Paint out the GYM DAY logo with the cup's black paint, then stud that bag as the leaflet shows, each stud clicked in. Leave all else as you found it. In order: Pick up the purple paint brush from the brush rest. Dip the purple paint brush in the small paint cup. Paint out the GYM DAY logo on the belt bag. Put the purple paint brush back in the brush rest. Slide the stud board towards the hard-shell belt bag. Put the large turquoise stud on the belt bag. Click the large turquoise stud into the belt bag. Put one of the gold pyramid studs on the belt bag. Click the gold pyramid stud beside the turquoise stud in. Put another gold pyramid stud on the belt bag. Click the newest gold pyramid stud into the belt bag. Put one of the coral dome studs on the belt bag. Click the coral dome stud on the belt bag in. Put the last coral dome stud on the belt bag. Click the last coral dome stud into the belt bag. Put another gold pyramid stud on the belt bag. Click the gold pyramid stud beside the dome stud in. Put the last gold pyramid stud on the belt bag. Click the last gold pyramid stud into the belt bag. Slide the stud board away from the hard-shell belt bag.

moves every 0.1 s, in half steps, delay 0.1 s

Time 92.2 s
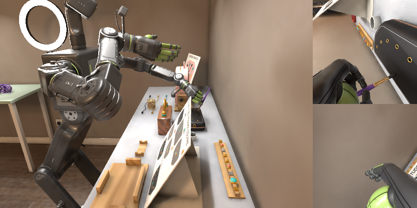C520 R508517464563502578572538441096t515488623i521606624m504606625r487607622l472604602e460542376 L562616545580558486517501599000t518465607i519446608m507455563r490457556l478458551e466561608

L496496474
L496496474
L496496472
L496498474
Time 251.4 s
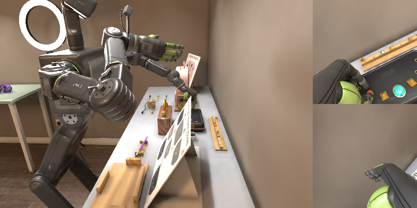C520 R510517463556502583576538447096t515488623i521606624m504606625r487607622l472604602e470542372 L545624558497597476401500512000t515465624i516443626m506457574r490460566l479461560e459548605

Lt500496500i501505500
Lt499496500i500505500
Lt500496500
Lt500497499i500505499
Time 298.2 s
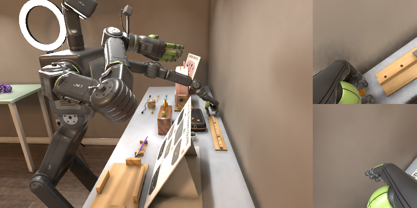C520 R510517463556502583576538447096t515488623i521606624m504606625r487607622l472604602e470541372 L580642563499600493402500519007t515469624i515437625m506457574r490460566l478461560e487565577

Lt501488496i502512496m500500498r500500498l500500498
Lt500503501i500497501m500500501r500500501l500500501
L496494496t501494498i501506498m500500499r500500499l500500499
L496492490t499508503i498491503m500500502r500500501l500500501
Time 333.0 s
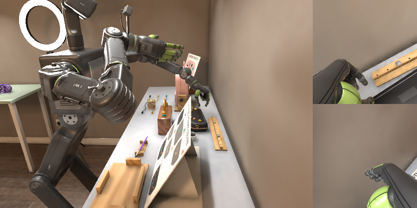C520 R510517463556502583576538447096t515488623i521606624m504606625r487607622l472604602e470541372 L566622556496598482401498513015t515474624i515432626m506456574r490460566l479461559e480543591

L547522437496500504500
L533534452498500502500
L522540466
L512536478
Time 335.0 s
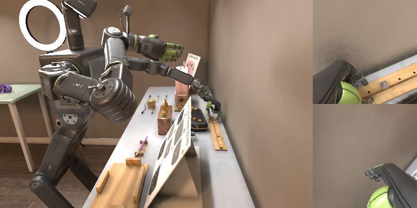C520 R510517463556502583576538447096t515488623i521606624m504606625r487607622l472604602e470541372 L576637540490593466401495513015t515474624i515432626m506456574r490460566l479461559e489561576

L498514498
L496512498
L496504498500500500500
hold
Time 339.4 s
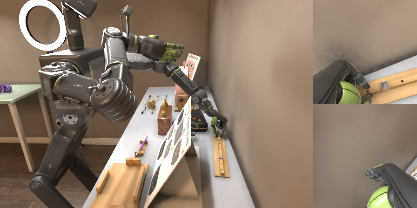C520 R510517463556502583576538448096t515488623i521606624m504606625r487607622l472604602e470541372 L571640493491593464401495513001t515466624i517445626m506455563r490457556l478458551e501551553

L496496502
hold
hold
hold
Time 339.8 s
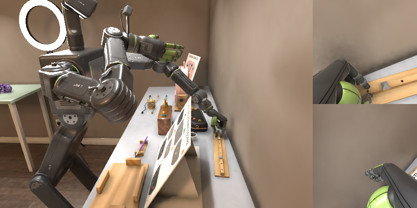C520 R510517463556502583576538448096t515488623i521606624m504606625r487607622l472604602e470541372 L571640494491593464401495513001t515466624i517445626m506455563r490457556l478458551e501551553

L492498486500496500500t505481493i502517493e500508496
L490498470498490500500t505480493i502518493e502508488
L485498460498488502500i502518492e502510484
L487498458498488502500i501519492e502516482
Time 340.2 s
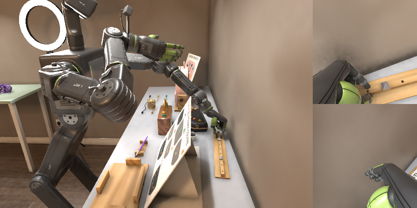C520 R510517463556502583576538447096t515488623i521606624m504606625r487607622l472604602e470541372 L570640490492592462400495508001t516465624i519444626m506455563r490457556l478458551e501552552

L487498460498490500500i499520491e502520484
L489496462500492500500i497521490e502512480
L489496462500494500500e504508474
L489498460t506480492i500520491
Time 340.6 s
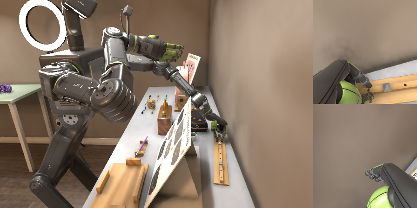C520 R510517463556502583576538447096t515488623i521606624m504606625r487607622l472604602e470541372 L569639481495592461400495501001t515465624i517445626m506455563r490457556l478458551e501555548

L491500462i503517493
L491498462
L492498464
L494500470
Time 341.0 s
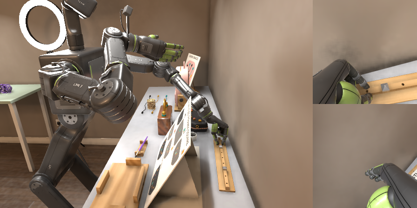C520 R510517463556502583576538448096t515488623i521606624m504606625r487607622l472604602e470541372 L568639474495592461400495501001t514465624i516444626m506455563r490457556l478458551e502556544

L496498484
L496498496
hold
hold
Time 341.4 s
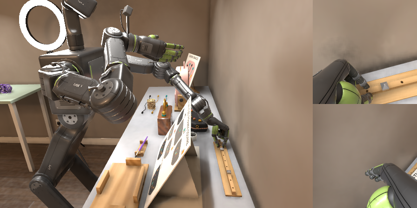C520 R510517463556502583576538448096t515488623i521606624m504606625r487607622l472604602e470541372 L567639469495592461400495501001t515465624i516444626m506455563r490457556l478458551e502557541

Lt504490497i502510497
Lt499500500i500501500
Lt500502500i500498500
L498498500t500504500i499496500
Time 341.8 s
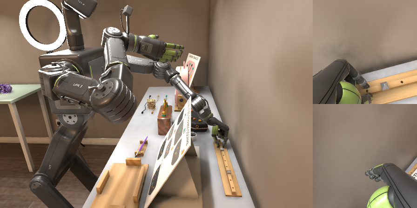C520 R510517463556502583576538448096t515488623i521606624m504606625r487607622l472604602e470541372 L567639469495592461400495501003t514467624i516443626m506455563r490457556l478458551e502557541

Lt501510500i499488499m500500502r500501502l500501501
Lt501522500i499476498m500499504r500504504l501502505
Lt500527500i499472499m500500505r500501504l500501503
Lt500518500i500480500m500502508r500502504l501501505
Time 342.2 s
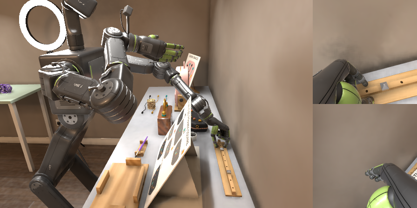C520 R510517463556502583576538448096t515488623i521606624m504606625r487607622l472604602e470541372 L567639469495592461400495501028t515483624i515425625m506455566r490459559l478460554e502557541

Lr500500506l500501504
Li500498500m500501505
Ll500501502
hold
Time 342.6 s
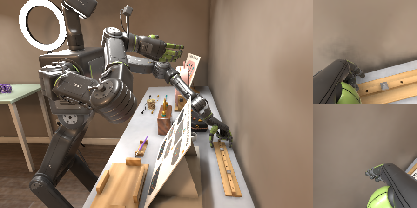C520 R510517463556502583576538448096t515488623i521606624m504606625r487607622l472604602e470541372 L567639469495592461400495501047t515496624i515410625m506457573r490460565l478461558e502557541

Lr500500501l501500501
L496496502
L496486504
L498470508
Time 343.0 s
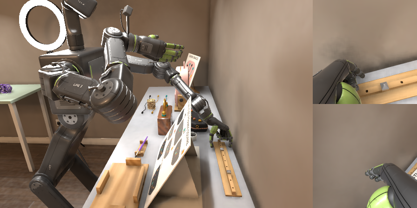C520 R510517463556502583576538448096t515488623i521606624m504606625r487607622l472604602e470541372 L567639469495592461400495501047t515496624i515411625m506457574r490459566l479461559e502556542

L498462520
L496464532500502500500e502468528
L495464548502506498500
L493462568504508496500
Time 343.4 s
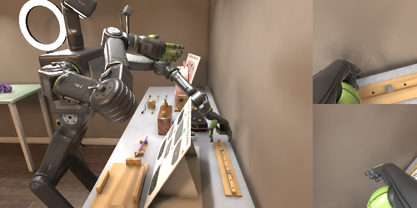C520 R510517463556502583576538448096t515488623i521606624m504606625r487607622l472604602e470541372 L567633473495592461400495501047t515496624i515411625m506457574r490459566l479461559e502552546

L493460584504508496500
L493458592504510496500e481458570
L489456590504510496500
L485454584504508494500
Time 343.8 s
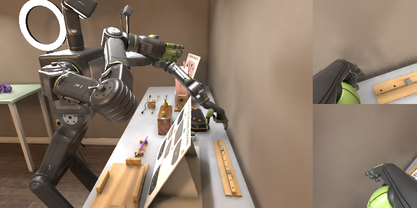C520 R510517463556502583576538448096t515488623i521606624m504606625r487607622l472604602e470541372 L566623493496593465400499508047t515496624i515410625m506457574r490459566l479461559e498541566

L475450578504506494500
L465444574504504492500
L459440569504502490500e449466571
L453436563504500490500
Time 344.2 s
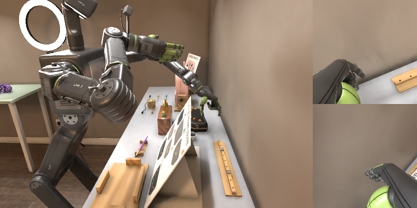C520 R510517463556502583576538448096t515488623i521606624m504606625r487607622l472604602e470542372 L561612511500594467401504512047t515496624i515410625m506457574r490459566l479461559e487534583

L449436561504500490500
L447436559506500490500
L451440555506500490500
L459446547504500492500
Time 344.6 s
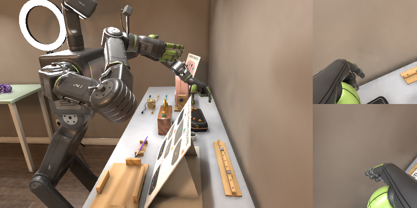C520 R510517463556502583576538448096t515488623i521606624m504606625r487607622l472604602e470542372 L552600523508595470401512511047t515496624i515410625m506457574r490459566l479461559e476531594

L466458536502500494500
L476470526502500496500
L486480514502500496500
L494490504
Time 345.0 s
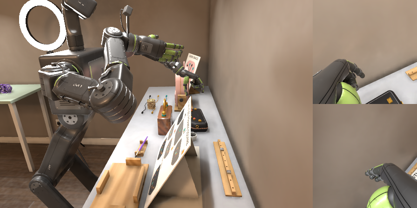C520 R510517463556502583576538448096t515488623i521606624m504606625r487607622l472604602e470542372 L546591532513595472402517511047t515496624i515410625m506457574r490459566l479461559e464531603

hold
L498498498
hold
hold
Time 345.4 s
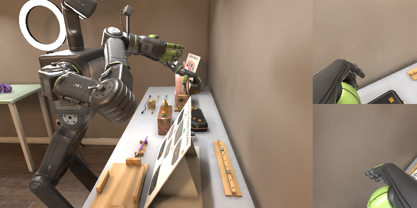C520 R510517463556502583576538447096t515488623i521606624m504606625r487607622l472604602e470542372 L545590532514595472402518512047t515496624i515410625m506457574r490459566l479461559e463531603

hold
L498498498
hold
hold
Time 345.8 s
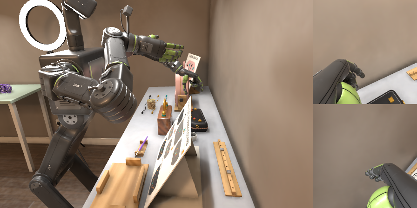C520 R510517463556502583576538447096t515488623i521606624m504606625r487607622l472604602e470542372 L545590532514595472402518511047t515496624i515410625m506457574r490459566l479461559e463531603

B499500500
B492500500
B478500500
B464500500
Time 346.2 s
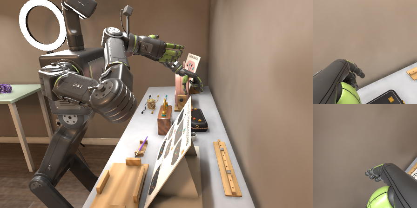C520 R509518463556502583576538447096t515488623i521606624m504606625r487607622l472604602e466541373 L544591532513595472402517512047t515496624i515410625m506457574r490459566l479461559e458531604

B452500500
B445500501
B443500501
B446500500
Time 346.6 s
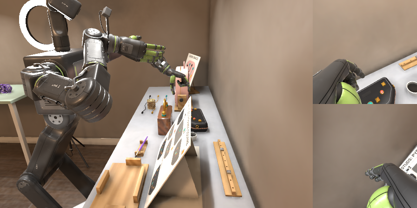C520 R485517467556502583577537448096t515488623i521606624m504606625r487607622l472604602e444541376 L521589536515595472402518511047t515496624i515410625m506457574r490459566l479461559e435531607

B454500500
B466500500
B481500500
hold
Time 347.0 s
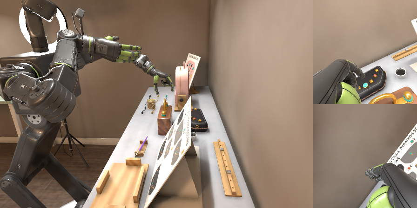C520 R467517469556502583576537448096t515488623i521606624m504606625r487607622l472604602e428542378 L502589538515595472402518511047t515496624i515410625m506457574r490459566l479461559e421531608

hold
hold
hold
hold
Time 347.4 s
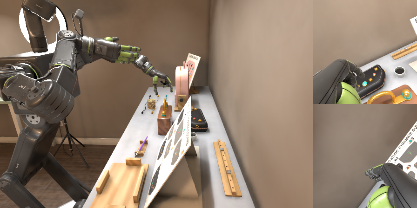C520 R470518468556502583576538448096t515488623i521606624m504606625r487607622l472604602e429542377 L505591538514595472402517511047t515496624i515410625m506457574r490459566l479461559e421531608

hold
L496496498500500500500
hold
hold
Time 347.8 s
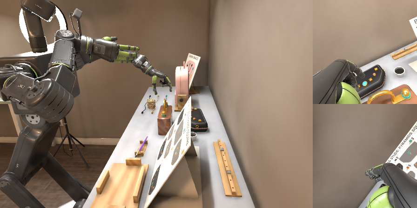C520 R468517469556502583576538448096t515488623i521606624m504606625r487607622l472604602e428542378 L503590538514595472402518511047t515496624i515410625m506457574r490459566l479461559e421531608

hold
hold
hold
hold
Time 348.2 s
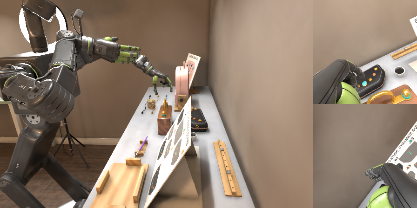C520 R469518469556502583576538448096t515488623i521606624m504606625r487607622l472604602e428542378 L504590538514595472402517511047t515496624i515410625m506457574r490459566l479461559e421531608

hold
hold
hold
hold
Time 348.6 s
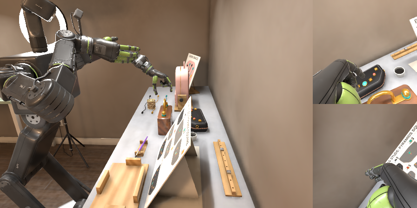C520 R468517469556502583576538448096t515488623i521606624m504606625r487607622l472604602e428542378 L503590538514595472402517511047t515496624i515410625m506457574r490459566l479461559e421531608

hold
hold
hold
hold
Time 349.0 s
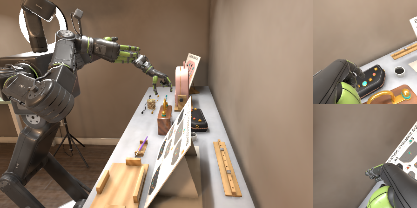C520 R468517469556502583576538448096t515488623i521606624m504606625r487607622l472604602e428542378 L503590538514595472402517511047t515496624i515410625m506457574r490459566l479461559e421531608

hold
hold
hold
hold
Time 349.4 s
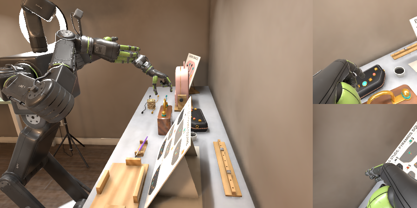C520 R468517469556502583576538448096t515488623i521606624m504606625r487607622l472604602e428542378 L503590538514595472402517511047t515496624i515410625m506457574r490459566l479461559e421531608

done
